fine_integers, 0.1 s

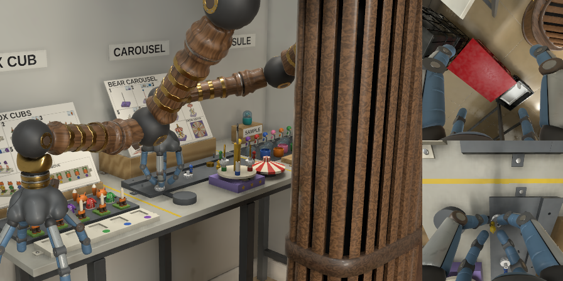R 658 28 851, 0 -1 -100, 75 -66 1, 34, tips 0 -27 179, 26 0 179, 0 26 179, -27 0 178. L 249 653 900, 0 0 -100, 0 -100 0, 195, tips 0 110 179, 110 0 179, 0 -110 179, -110 0 179. Base. Camera -886 1140 1487, 73 -63 -25, -65 -76 0
65770,2840,85079,28553,12926,-2,3375,0,-2693,17887,2612,49,17894,30,2642,17888,-2650,38,17842,24917,65343,90002,-31412,2,34,19540,0,10972,17884,10980,1,17880,-1,-10981,17880,-10984,1,17878,0,0,0

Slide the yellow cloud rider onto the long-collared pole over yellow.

65770,2883,85082,28559,12920,20,3063,0,-2393,17887,2312,49,17894,30,2342,17888,-2450,38,17842,24911,65372,89980,-31401,1,28,19540,0,10972,17884,10980,1,17880,-1,-10981,17880,-10984,1,17878,-11,-2,0
